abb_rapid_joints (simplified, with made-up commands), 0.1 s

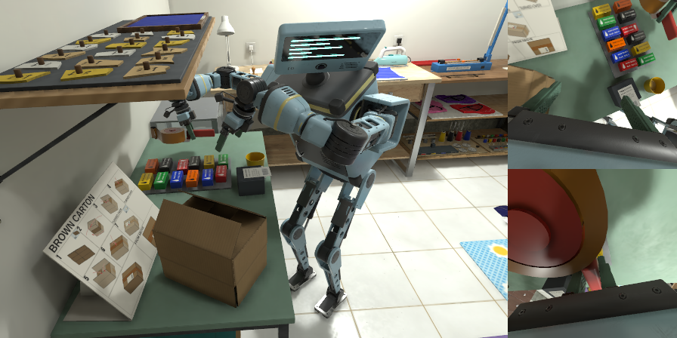R joints 73 93 -47 102 -70 93 50, 364 -498 149, -12 29 -95, -64 -75 -15, 22. L joints 127 17 -74 96 -83 80 10, 483 -56 319, 15 -44 -88, -95 -32 0, 110. Torso joints 408. Base. Camera 1075 756 802, -56 -65 -51, -74 67 -4
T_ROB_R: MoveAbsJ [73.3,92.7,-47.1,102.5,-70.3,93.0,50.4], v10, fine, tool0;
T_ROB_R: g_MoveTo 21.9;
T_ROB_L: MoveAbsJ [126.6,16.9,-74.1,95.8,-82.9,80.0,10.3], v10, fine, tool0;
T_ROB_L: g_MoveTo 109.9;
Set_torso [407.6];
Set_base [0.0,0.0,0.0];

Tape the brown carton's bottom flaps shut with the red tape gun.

T_ROB_R: MoveAbsJ [75.5,89.5,-43.2,109.4,-69.4,92.9,60.3], v400, fine, tool0;
T_ROB_R: g_MoveTo 0.0;
T_ROB_L: MoveAbsJ [126.6,17.0,-74.1,95.9,-83.0,80.0,10.4], v10, fine, tool0;
Set_base [0.0,0.1,0.0];
